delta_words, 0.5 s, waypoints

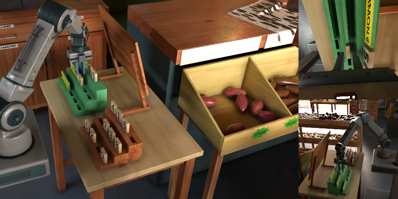R -274 955 1526, 1 100 0, 89 0 45, 22. Base. Camera 1103, 4 58 81, 100 -7 0

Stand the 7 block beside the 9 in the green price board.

R right 43 up 53 near 87 tipaway 0 B500500500
